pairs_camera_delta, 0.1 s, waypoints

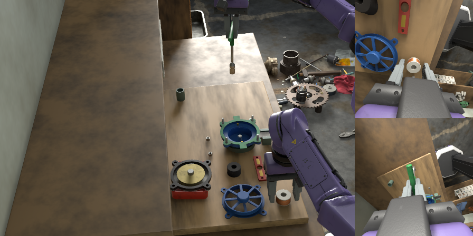R 162 -253 1539, 7 78 62, 98 6 -19, 11. L 257 185 1253, 7 78 62, 100 -9 -1, 49. Base. Camera 982, -7 -78 -62

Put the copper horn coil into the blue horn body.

R: position x=+0 y=+0 z=-1 rotation rx=+0.0 ry=+0.2 rz=+0.3 grip=-11 | L: position x=+1 y=-1 z=+0 rotation rx=+0.4 ry=+0.2 rz=+0.3 | base forward=+0 left=+0 turn_left=+0.0
